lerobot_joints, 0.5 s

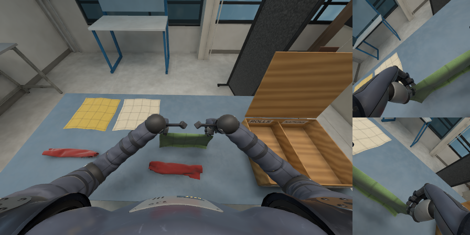R joints 16 36 -37 126 20 -93 48, 422 -172 144, -17 0 -99, 99 -1 -17, 0, tips 16 42 123, 22 56 125, 3 56 125, -12 50 121, -28 52 110. L joints 23 18 -48 119 9 -102 52, 425 59 144, -16 1 -99, -99 1 16, 0, tips 16 -45 122, 22 -57 125, 4 -55 124, -12 -52 122, -27 -54 109. Torso joints 834. Base. Head 0 54. Camera 123 0 715, 58 0 -81, 0 -100 0
{"right_j1.pos": 16.1, "right_j2.pos": 36.4, "right_j3.pos": -36.7, "right_j4.pos": 126.0, "right_j5.pos": 20.5, "right_j6.pos": -93.5, "right_j7.pos": 48.1, "right_grip.pos": 0, "right_thumb_x.pos": 15.9, "right_thumb_y.pos": 41.8, "right_thumb_z.pos": 122.9, "right_index_x.pos": 21.5, "right_index_y.pos": 55.7, "right_index_z.pos": 125.3, "right_middle_x.pos": 3.5, "right_middle_y.pos": 55.8, "right_middle_z.pos": 125.4, "right_ring_x.pos": -12.1, "right_ring_y.pos": 49.9, "right_ring_z.pos": 121.4, "right_little_x.pos": -27.9, "right_little_y.pos": 52.3, "right_little_z.pos": 109.6, "left_j1.pos": 23.0, "left_j2.pos": 18.5, "left_j3.pos": -48.5, "left_j4.pos": 119.1, "left_j5.pos": 8.8, "left_j6.pos": -101.9, "left_j7.pos": 51.6, "left_grip.pos": 0, "left_thumb_x.pos": 15.8, "left_thumb_y.pos": -44.6, "left_thumb_z.pos": 122.3, "left_index_x.pos": 21.7, "left_index_y.pos": -57.4, "left_index_z.pos": 125.3, "left_middle_x.pos": 3.7, "left_middle_y.pos": -55.0, "left_middle_z.pos": 123.7, "left_ring_x.pos": -12.5, "left_ring_y.pos": -51.6, "left_ring_z.pos": 121.9, "left_little_x.pos": -27.5, "left_little_y.pos": -54.1, "left_little_z.pos": 109.5, "t1.pos": 833.7, "forward.pos": 0.0, "left.pos": 0.0, "turn_left.pos": 0.0, "pan.pos": 0.0, "tilt.pos": 54.3}

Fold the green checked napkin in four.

{"right_j1.pos": 21.5, "right_j2.pos": 31.5, "right_j3.pos": -37.8, "right_j4.pos": 109.6, "right_j5.pos": 24.4, "right_j6.pos": -89.4, "right_j7.pos": 42.4, "right_grip.pos": 0, "right_thumb_x.pos": 16.0, "right_thumb_y.pos": 51.8, "right_thumb_z.pos": 118.9, "right_index_x.pos": 20.3, "right_index_y.pos": 48.1, "right_index_z.pos": 122.3, "right_middle_x.pos": 3.8, "right_middle_y.pos": 52.1, "right_middle_z.pos": 123.9, "right_ring_x.pos": -12.1, "right_ring_y.pos": 50.7, "right_ring_z.pos": 121.4, "right_little_x.pos": -27.8, "right_little_y.pos": 52.3, "right_little_z.pos": 109.6, "left_j1.pos": 26.2, "left_j2.pos": 15.6, "left_j3.pos": -45.9, "left_j4.pos": 103.1, "left_j5.pos": 14.6, "left_j6.pos": -94.8, "left_j7.pos": 46.9, "left_grip.pos": 0, "left_thumb_x.pos": 16.9, "left_thumb_y.pos": -51.5, "left_thumb_z.pos": 120.0, "left_index_x.pos": 20.9, "left_index_y.pos": -49.2, "left_index_z.pos": 122.5, "left_middle_x.pos": 3.8, "left_middle_y.pos": -53.8, "left_middle_z.pos": 123.1, "left_ring_x.pos": -12.5, "left_ring_y.pos": -51.6, "left_ring_z.pos": 121.9, "left_little_x.pos": -27.4, "left_little_y.pos": -54.1, "left_little_z.pos": 109.5, "t1.pos": 833.7, "forward.pos": 0.1, "left.pos": 0.0, "turn_left.pos": 0.0, "pan.pos": -0.1, "tilt.pos": 54.3}
